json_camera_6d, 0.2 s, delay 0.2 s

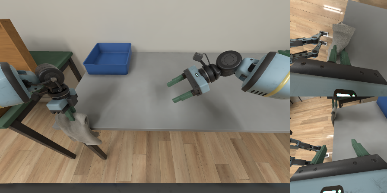R 115 -20 465, -82 44 36, -12 -75 65, 80. L -331 93 515, 0 80 60, 0 -60 80, 12. Base. Head 0 49. Camera 519, 0 -66 -75
{"right": {"position": [0.115, -0.020, 0.465], "rotation": [-0.555, -0.491, -0.671, -0.122, -0.750, 0.650], "gripper": 0.080}, "left": {"position": [-0.331, 0.093, 0.515], "rotation": [-1.000, 0.001, 0.003, 0.002, -0.597, 0.802], "gripper": 0.012}, "base": [0.000, 0.000, 0.000], "head": [-0.001, 0.848]}

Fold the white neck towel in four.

{"right": {"position": [0.115, -0.020, 0.465], "rotation": [-0.555, -0.492, -0.671, -0.122, -0.750, 0.650], "gripper": 0.080}, "left": {"position": [-0.331, 0.079, 0.529], "rotation": [-1.000, 0.001, 0.004, 0.003, -0.575, 0.818], "gripper": 0.006}, "base": [0.000, 0.000, 0.000], "head": [-0.001, 0.845]}
